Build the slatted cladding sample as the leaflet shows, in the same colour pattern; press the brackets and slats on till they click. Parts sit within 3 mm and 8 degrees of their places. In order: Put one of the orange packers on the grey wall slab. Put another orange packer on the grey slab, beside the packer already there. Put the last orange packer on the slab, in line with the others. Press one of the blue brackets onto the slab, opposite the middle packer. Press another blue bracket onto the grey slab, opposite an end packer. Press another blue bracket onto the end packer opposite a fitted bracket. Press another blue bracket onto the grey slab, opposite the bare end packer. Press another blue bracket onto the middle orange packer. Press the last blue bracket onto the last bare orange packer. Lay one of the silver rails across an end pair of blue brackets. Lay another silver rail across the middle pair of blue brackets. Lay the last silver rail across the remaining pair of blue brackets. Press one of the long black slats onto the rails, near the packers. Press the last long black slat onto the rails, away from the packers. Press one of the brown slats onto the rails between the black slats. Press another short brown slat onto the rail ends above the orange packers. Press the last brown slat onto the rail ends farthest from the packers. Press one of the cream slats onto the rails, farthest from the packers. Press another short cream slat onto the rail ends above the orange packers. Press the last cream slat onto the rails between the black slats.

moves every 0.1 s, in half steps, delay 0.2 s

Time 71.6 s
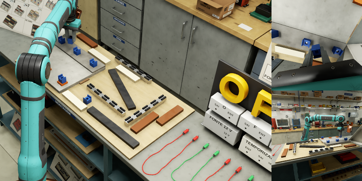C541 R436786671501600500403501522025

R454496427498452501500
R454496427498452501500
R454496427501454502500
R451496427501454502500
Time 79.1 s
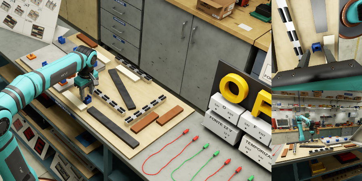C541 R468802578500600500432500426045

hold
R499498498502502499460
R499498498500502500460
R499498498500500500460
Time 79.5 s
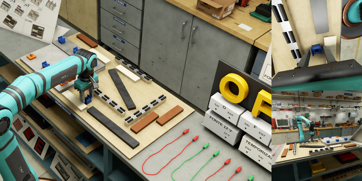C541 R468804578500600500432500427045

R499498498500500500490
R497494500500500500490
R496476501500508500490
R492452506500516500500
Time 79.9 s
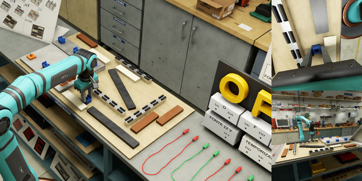C541 R468804578500600500432500427030

R480428517500528500500
R465414533500538500500
R441416555500544500500
R423428574500548500500
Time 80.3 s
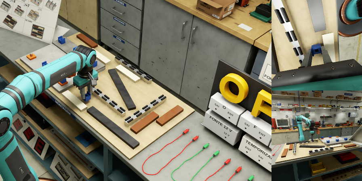C541 R466796580500600500425500434030

R408450587500548500500
R401468595501548502500
R396484598501548502500
R396492598501548502500
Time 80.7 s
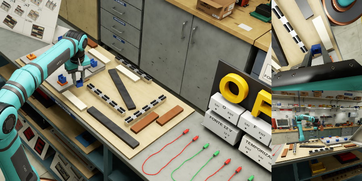C541 R453785592501600499410500457030

R394496600503550500500
R394498600503550500500
R393500598503548500500
R396500598501548502500
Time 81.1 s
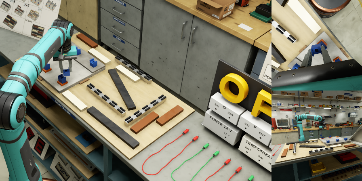C541 R436784609501600499401501484030

R396500598501548502500
R396500598501550502500
R396500598501548502500
R396500598501548502500
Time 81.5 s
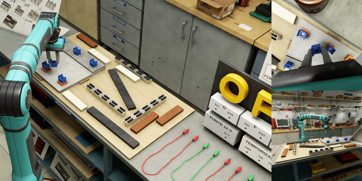C541 R419784625501600500401501513030

R396502598501548502500
R398504597501548502500
R405508590501548502500
R415512580500548500500
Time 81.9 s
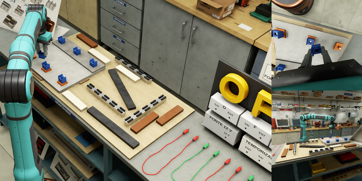C541 R402784642500600500408501540030

R435520560500550500500
R454524541500546500500
R474518522501532502500
hold
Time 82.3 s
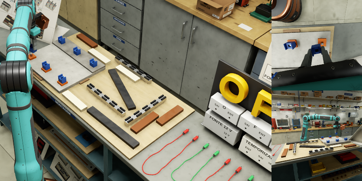C541 R388787655501600499423501564030

R496500501503506500500
hold
R500498497
R500498497500500500500
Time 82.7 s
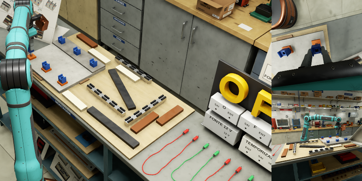C541 R386789657500600500430500572030

hold
hold
R500504497
R499512496
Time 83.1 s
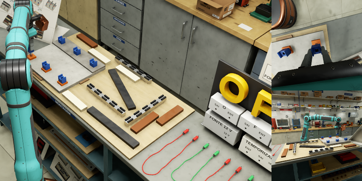C541 R386789657500600500431500572030

R499518496
R499520498
R499522498
R500526497
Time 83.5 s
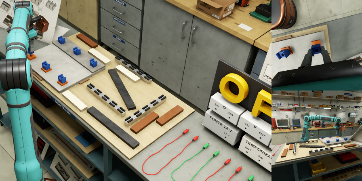C541 R386792657500600500431500572030

R499530496
R499532498
R499526498
R499520498
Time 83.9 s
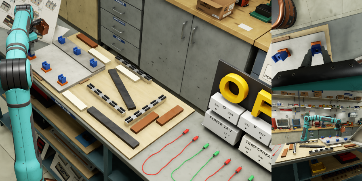C541 R386797657500600500431500572030

R499520498
R499518498
R499504498
R499492498
R498488497
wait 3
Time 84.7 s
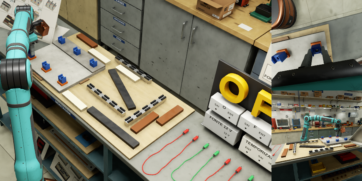C541 R386797657500600500431500572030

R498488497500500500510
R498488497500500500509
hold
hold
R502486499
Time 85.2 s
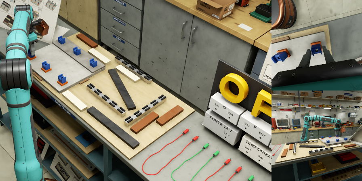C541 R385796657500600500431500572039

R503464498
R517444485500492500500
R538432467500478500500
R567440446500466500500
